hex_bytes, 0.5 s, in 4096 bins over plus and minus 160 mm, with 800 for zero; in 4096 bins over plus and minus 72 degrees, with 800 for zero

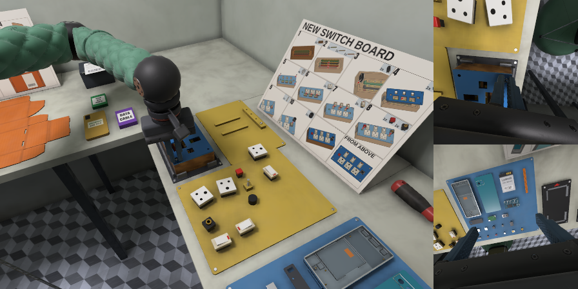R 251 256 38, 0 100 0, 42 0 -91, 110. L -126 427 435, 0 100 0, -96 0 -29, 8. Base. Camera 489, -4 67 74, 100 6 0

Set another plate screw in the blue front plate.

80080080080080080000080180C800803802E62FFF800800800
